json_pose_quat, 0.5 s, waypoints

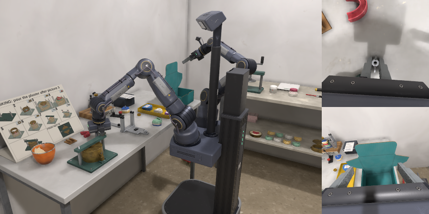R 274 -281 334, 82 0 -57, 0 -100 0, 110. L 415 489 17, 18 -11 -98, -55 -84 0, 17. Base. Camera -522 1384 677, 49 -80 -35, -85 -52 -1
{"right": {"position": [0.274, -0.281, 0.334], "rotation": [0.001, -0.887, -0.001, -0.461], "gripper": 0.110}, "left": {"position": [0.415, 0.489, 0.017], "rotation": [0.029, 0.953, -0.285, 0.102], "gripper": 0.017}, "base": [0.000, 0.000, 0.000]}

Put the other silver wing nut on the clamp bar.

{"left": {"position": [0.411, 0.502, 0.056], "rotation": [0.024, 0.966, -0.237, 0.102], "gripper": 0.007}}
